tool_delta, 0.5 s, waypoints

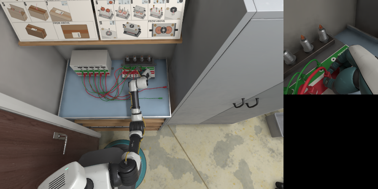R -20 1124 613, -46 72 52, 81 10 58, 0, tips 16 37 124, 16 60 126, 7 45 63, -10 44 56, -22 42 51. Base. Camera 2094, -1 94 34, 100 1 0

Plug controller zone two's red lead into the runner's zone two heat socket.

R495500505498500497499t505526489i505473488m500500500r500500499l501500500 B500500500
